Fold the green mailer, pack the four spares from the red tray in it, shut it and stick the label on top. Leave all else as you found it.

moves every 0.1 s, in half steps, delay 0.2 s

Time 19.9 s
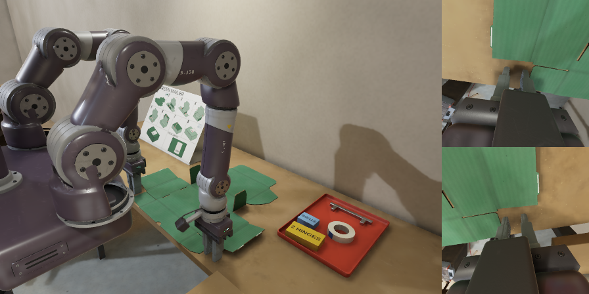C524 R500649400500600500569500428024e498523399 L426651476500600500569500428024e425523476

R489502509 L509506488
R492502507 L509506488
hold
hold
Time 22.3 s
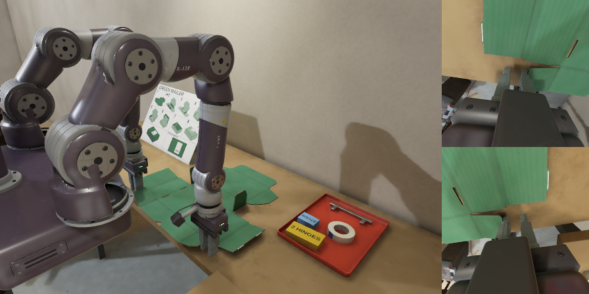C524 R497645404500600500569500428022e494518401 L429645473500600500569500428022e428518472

R469476530 L527476467
R465484535 L533486462
R463488539 L539488460
R457490542 L542490457
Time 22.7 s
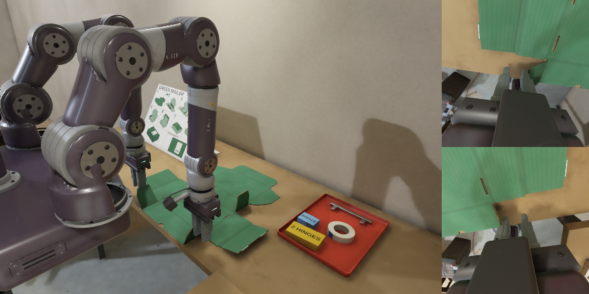C524 R491639410500600500569500428024e486513405 L435640467500600500569500428023e431513464

R453504547e471496515 L545504450e543506458
R452518548e457522542 L546520449e545522459
R460534542e465534539 L540534458e543536467
R472540531 L528542472
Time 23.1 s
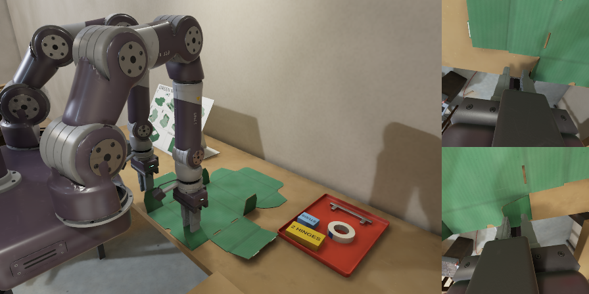C524 R481640419500600500569500428024e478514413 L444641457500600500569501428023e439514454

R486534520 L516546484
R496514509 L508520493
R502482499 L496484500
R510454489 L487454510
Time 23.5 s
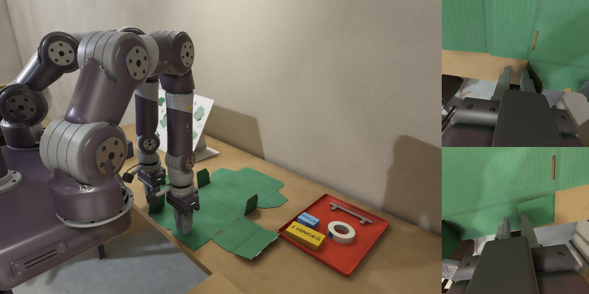C524 R477647423500600499569499428024e474520417 L448648453500600500569500428023e444520451

R531430470 L468428533
R550422454 L450420549e424426529
R557432471 L448432538e423438516
R552450494 L458450516e441456498
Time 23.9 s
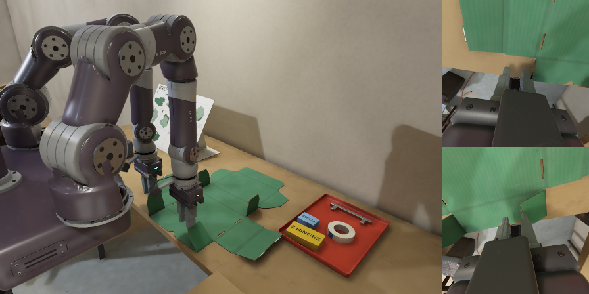C524 R484634418500600500569500428024e478509409 L442635459500600500569500428024e434508455

R534472506 L476472503
hold
R503498501
hold
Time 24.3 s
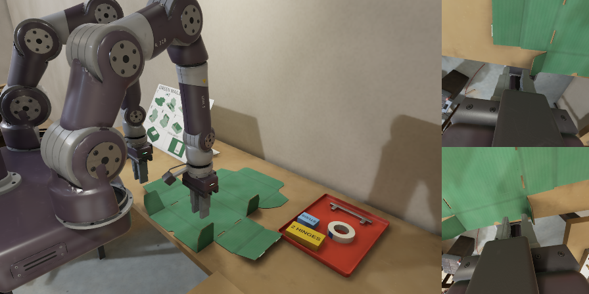C524 R491627418500600500569500428024e480503404 L437629461500600500569500428024e426502454

hold
hold
R503502521500466500510
R509508543500430500519
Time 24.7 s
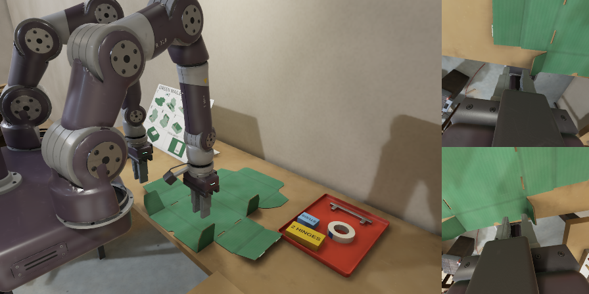C524 R491628418500600500569500428024e480503404 L437629461500600500569500428024e426502454

R511510554500414500500
R511508554500412500510
R510510552502412499500
R511514549502412499508
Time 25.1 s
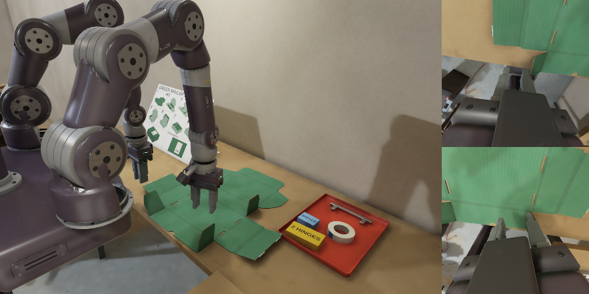C524 R493630428500600499597500476053e480507409 L437629461500600500569500428024e426502455

R512522544502412499500
R515530540501412497508
R516540535501414497500
R516548527500420500500
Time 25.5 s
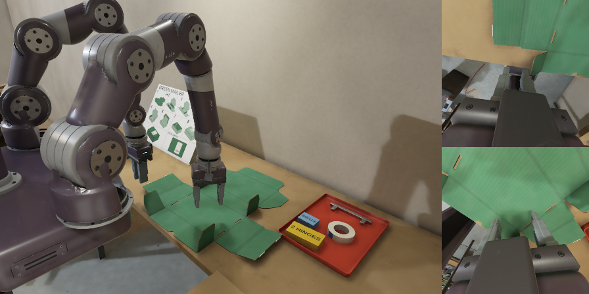C524 R496634438500600500592500539069e481514414 L437629461500600500569500428024e426502454

R512556516500444500500
R507558508502472499500
R501544502502490499500
R499526498 L497498499
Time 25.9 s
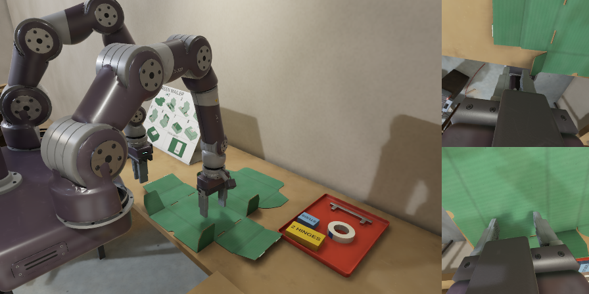C524 R499646442500600499568501573069e485525420 L437629461500600500569500428024e426502454

R499512498502500499500 L488502512
R497510499e502506503 L480506526e482508520
R490510506502502499500 L477508532500498500500
R480512517 L478506534
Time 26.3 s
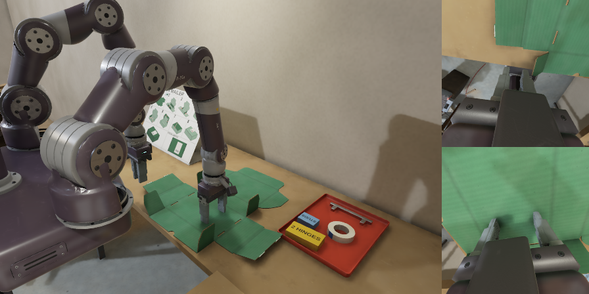C524 R499649443500600500567500574069e485528421 L435629464500600500569500428024e425503457

R471512526502504499500 L478506534
R466512532502506499500 L476508533
R462512534502506499500 L476508533
R461512532502506499500 L476506533
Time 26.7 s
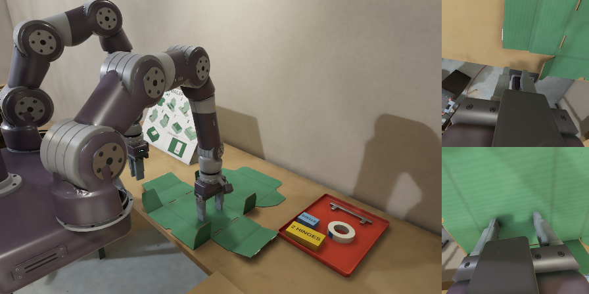C524 R495649447500600499568501573069e482528423 L431631470500600500570500428024e422505463

R466512529502506499500 L476506533500498500500
R472512524 L476506530
R482512513 L486504520
R491512505503502501500
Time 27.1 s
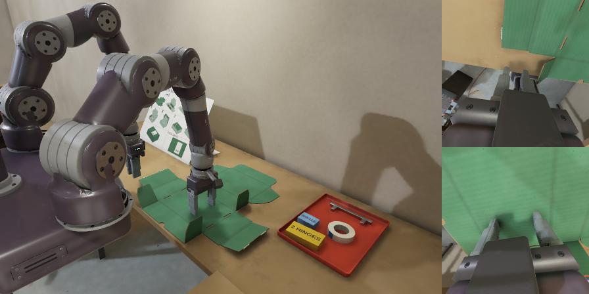C524 R489649453500600499570501571069e477529426 L426633477500600500570500429024e418507469

hold
L499498498
R497512499502502499500
hold
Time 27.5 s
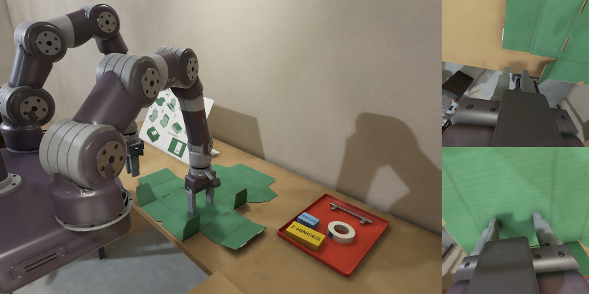C524 R488649454500600499570501571068e476529427 L425633478500600500570500429024e418507469

hold
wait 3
L501500502
hold
hold
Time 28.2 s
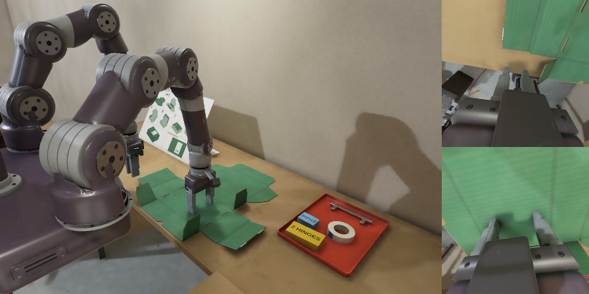C524 R488649454500600499570501571068e476529427 L425633478500600500570500429024e418507469

hold
L511530484
L521558469
L526550466500498500500
L523522472
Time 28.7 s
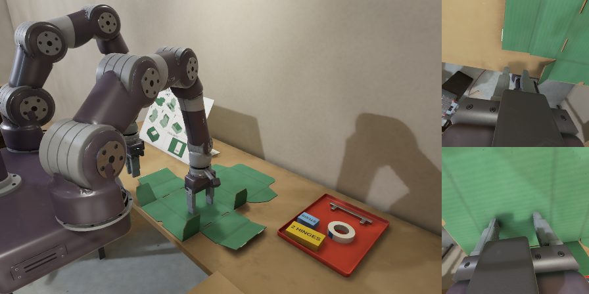C524 R488649454500600499570501571068e476529427 L427637476500600500570500429024e422512470

L521502476
L522492478
L527486475
L533484469
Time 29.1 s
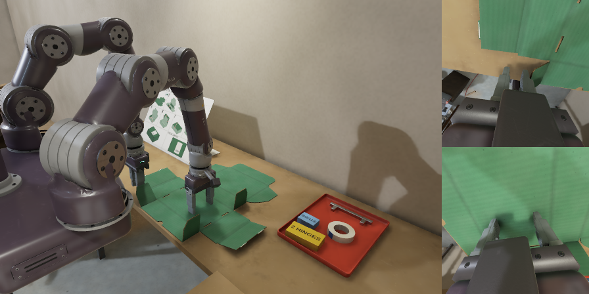C524 R488649454500600499570501571068e476529427 L432642470500600500571500430023e428514466

L536486462
L543490458
L548506452
L551520453
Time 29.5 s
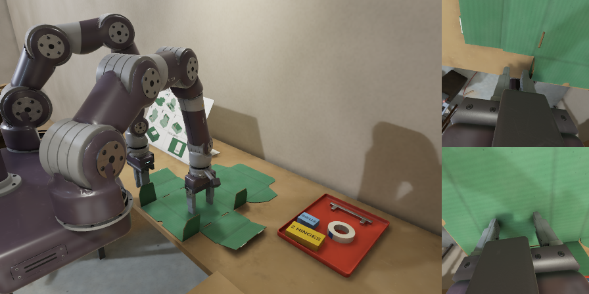C524 R488649454500600499570501571068e476529427 L438639463500600500571500430024e433512458

L542532461
L531538474
L518532487
L509516495
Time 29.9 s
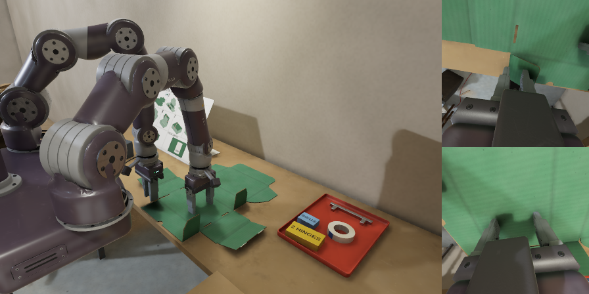C524 R488649454500600499570501571068e476529427 L447645455499600500571501430023e442519451

L499484503
L491452512
L468430533
L450422549
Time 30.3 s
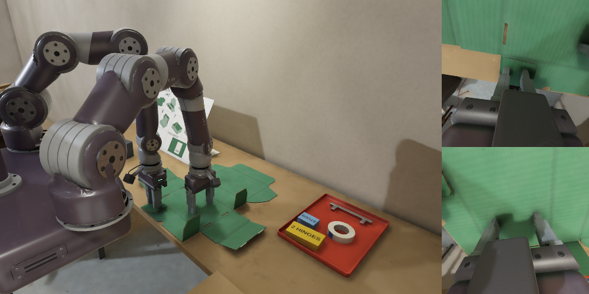C524 R488649454500600499570501571068e476529427 L448645454500600500571500430024e440517451

L448432538
L458452516
L475476501
L491490501
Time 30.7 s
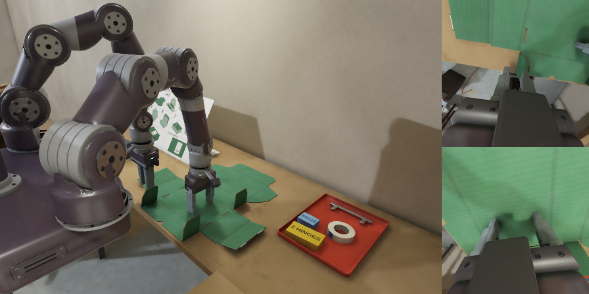C524 R488649454500600499570501571068e476529427 L440631461501600500571500430024e429503455

hold
hold
hold
L484508465500500500484
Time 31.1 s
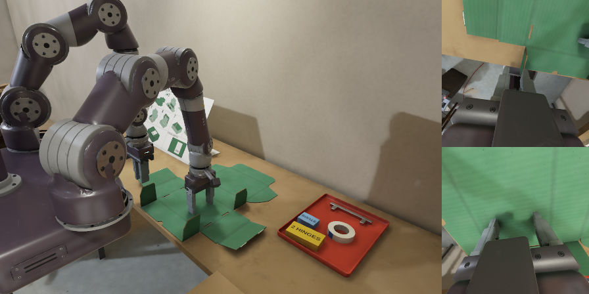C524 R488649454500600499570501571068e476529427 L438629461500600500571500430024e429502456

Re500510500 L472516438500500500476e529510471
L474528441
L488534465
L497526488
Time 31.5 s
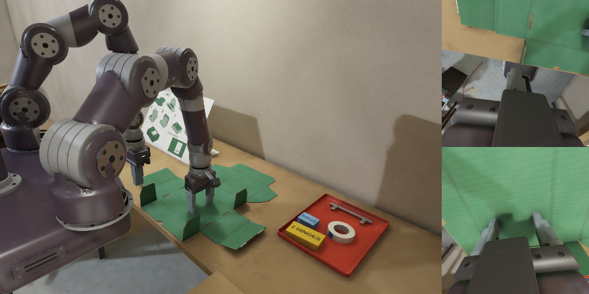C524 R488649454500600499570501571068e476530426 L434631453500600500571500430000e433505452

L503510501
L503502505
L504500507
L509498511
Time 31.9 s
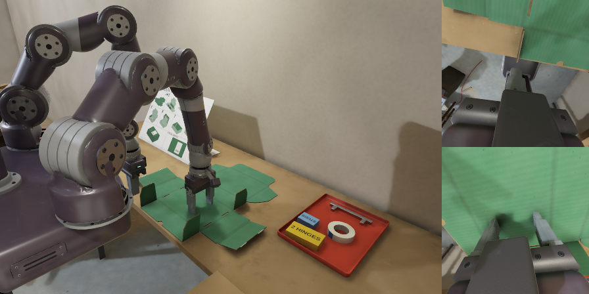C524 R488649454500600499570501571068e476530426 L434635451500600500571500430000e436508452

L515496517
L518490519
L521486520
L530482526
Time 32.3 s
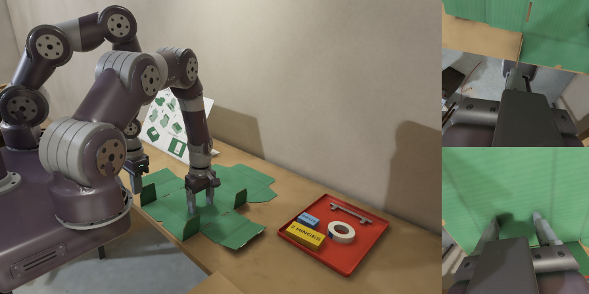C524 R488649454500600499570500571069e476530426 L436635453500600500571500430000e435507453

L538482536
L546488545
L550498549
L551510551
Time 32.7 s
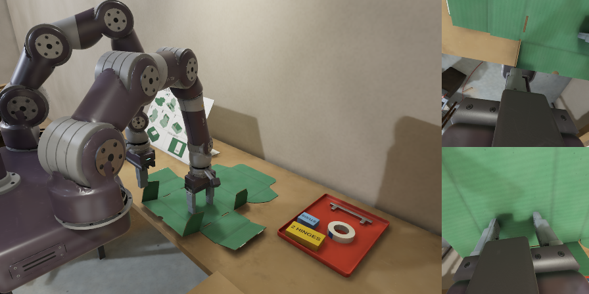C524 R488649454500600499571501571068e476530426 L442631459499600500571500430000e433504455

L549522550
L545530548
L537530539
L510512513
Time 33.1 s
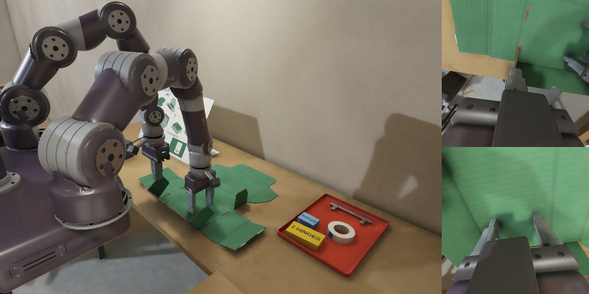C524 R488649454500600500571500571068e476530426 L452631469500600500571500430000e435508459

L481488483
L470470469
L478462476
L515464514502500499500
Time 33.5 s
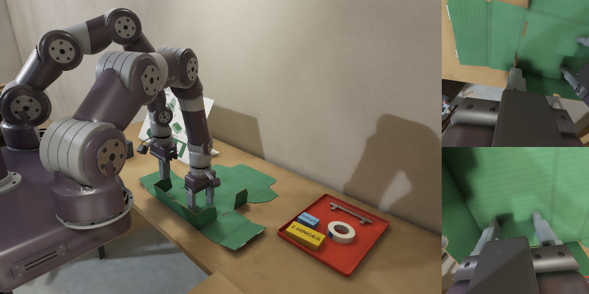C524 R488649454500600499571501571068e476530426 L453631470500600500571500430000e434506458

L555472553502500496500
L580484580507502491500
L588494589510502485500
L589502591513500483500
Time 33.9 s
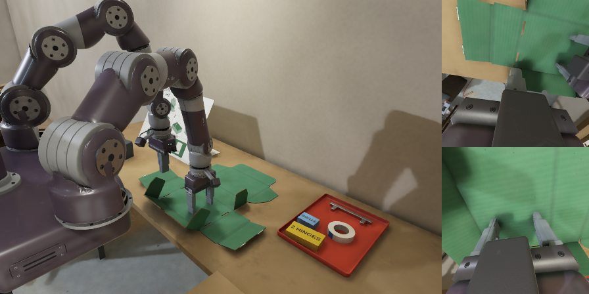C524 R488649454500600499571500571068e476529426 L459625476502600501571500430000e433505460

L586506586515500482500
L576516576511500484500
L565528566507500489500
L553540554506500494500
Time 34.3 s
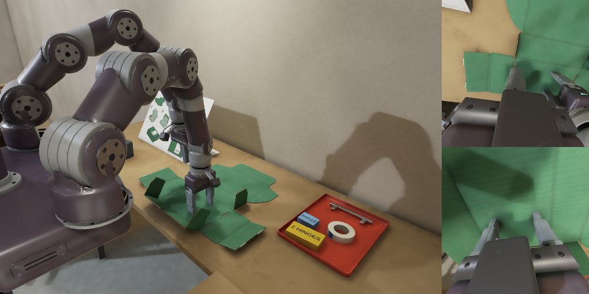C524 R488649454500600500571500571068e476529426 L477626494513599509570498429000e437514466

L544544543
L522530522
L501512502
L487500487
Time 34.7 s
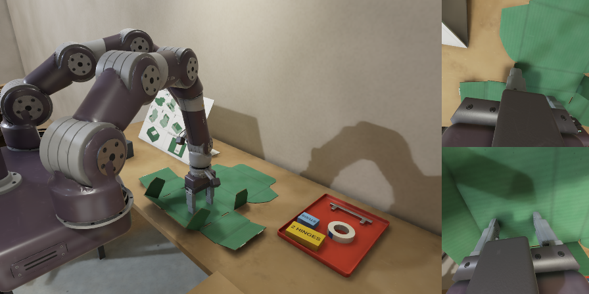C524 R488649454500600499571500571068e476529426 L488634505516598512570497429000e441526471

L483498482
L482492481
L477490477498500501500
L469488467
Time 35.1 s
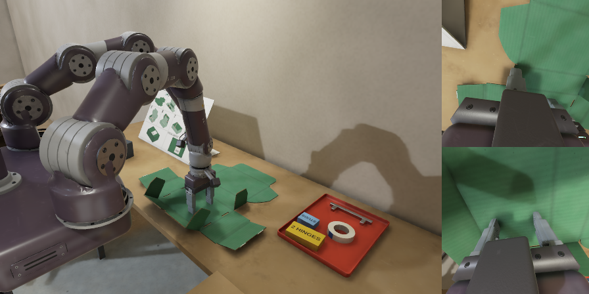C524 R488649454500600499571501571068e476529426 L486634503517598513570497429000e440522469

L462488460
L455492452
L452500447497500502500
L449514442
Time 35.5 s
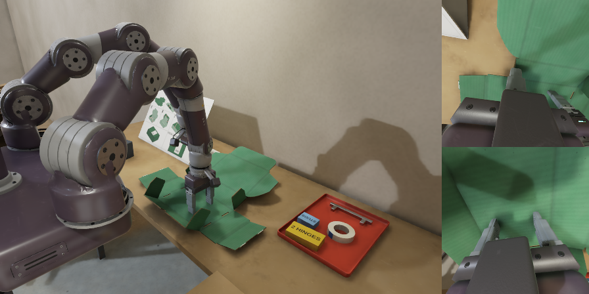C524 R488649454500600499571501571068e476529426 L480630497518598513570497429000e437515466

L449526442
L452534447497500502500
R496504498 L458534453
R497468495 L474524469
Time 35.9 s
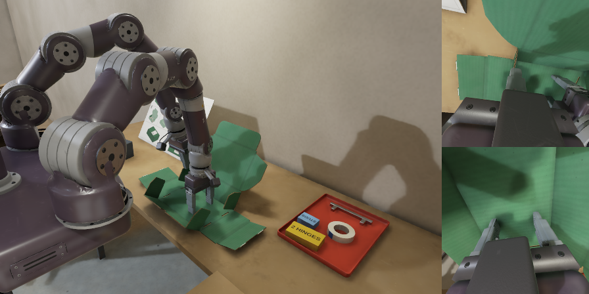C524 R488649454500600499571501571068e476530426 L471632486518598512570496429000e436513463

R497426490502502499490 L488514484498500501500
R499402470
R500408446500500500489
R504428425
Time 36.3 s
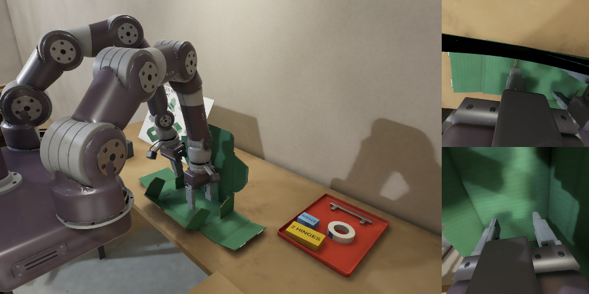C524 R488639453500600500571499571058e475518422 L466635481518598511570495429000e436513462

R513446413498500501493
R526468403
R531486404
R522496436
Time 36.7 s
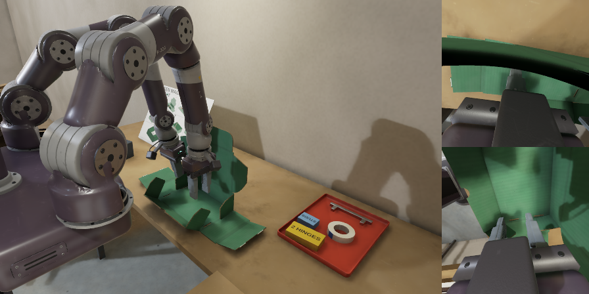C524 R490626437500600501571500571040e476505410 L466635481518598511570495429000e436513462

hold
hold
hold
hold
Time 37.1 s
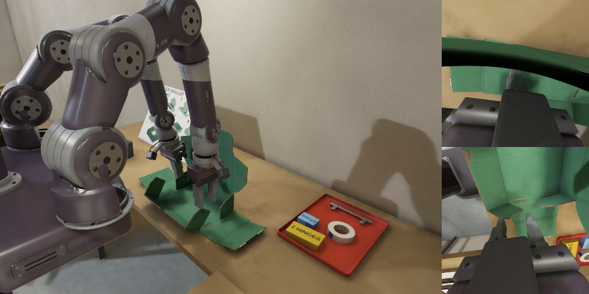C524 R494625427500600500571500571040e479503406 L466635481518598511570496429000e436513462

hold
R494512494500502500500
R489524493
R493524500
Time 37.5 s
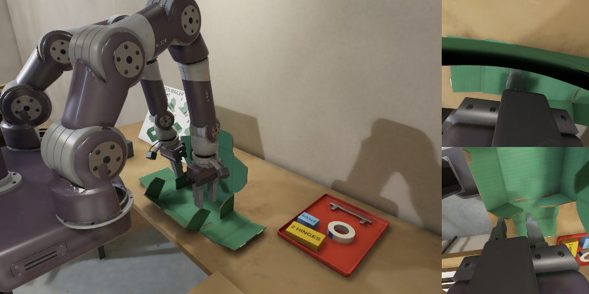C524 R493625427500600500571500571040e479504406 L466635481518598511570496429000e436513462

R505516509502502499506
R527512530
R545514548500500500513
R545522548
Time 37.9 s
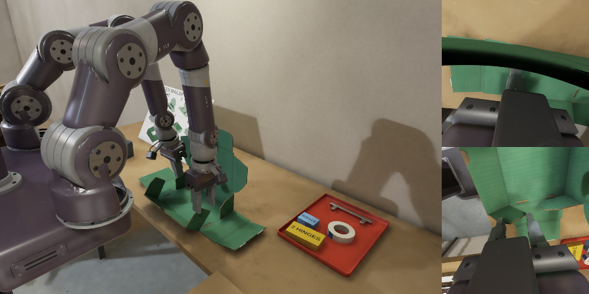C524 R493629427500600500572500570046e481507408 L466635481518598511570496429000e436513462

R533526536502500499492
R518528522
R506530510502500496475
R497526502
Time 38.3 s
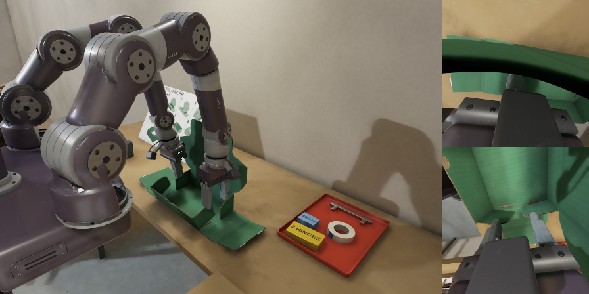C524 R502632437499600499571501570051e485513412 L466635481517598511570496429000e436513462

R496518500 L497498499
L494480506499500503500
R495514496 L488462514498500504500
L468464540496500509500
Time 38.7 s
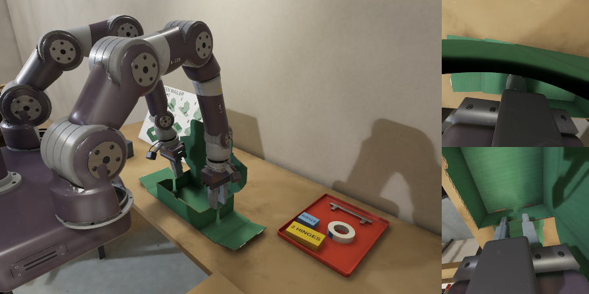C524 R502635438501600500571499570028e485515413 L466635481517598511570496429000e435512462

L446480565494502513510
L429502577492502514507
L423518578494500513500
L421526578494500510504
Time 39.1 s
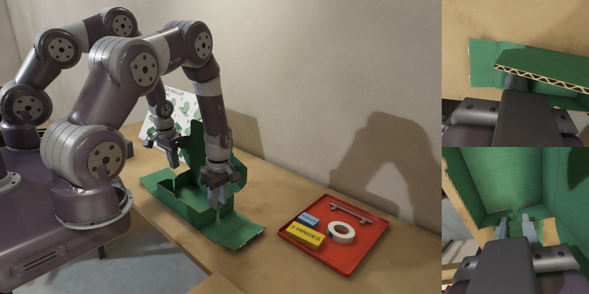C524 R502635438501600501572499570028e485515413 L458629491511599507570498428008e429509469

L421530575494500510506
L420532576494500510500
L425530573494500510500
L450518546
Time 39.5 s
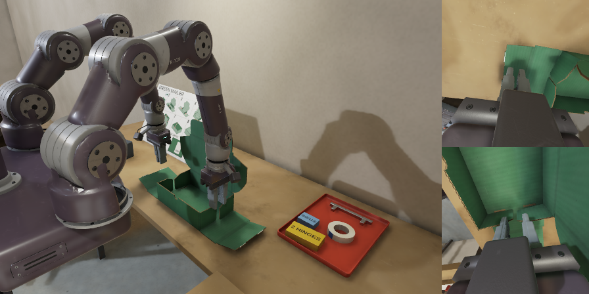C524 R502635438501600501572499570028e485515413 L442635507504600502570499428010e420516482

L481506516
L498500501
hold
hold
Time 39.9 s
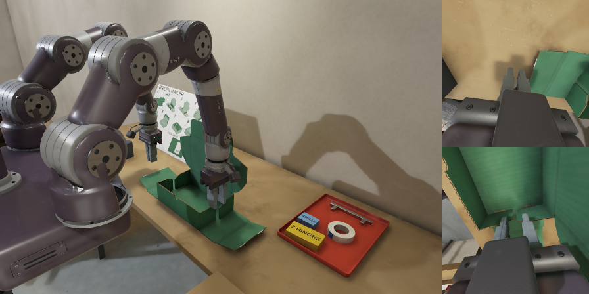C524 R502635438501600501572499570028e485515413 L434638515501600499570499428010e417519487

hold
hold
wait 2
L514534489
L526566482499498498500
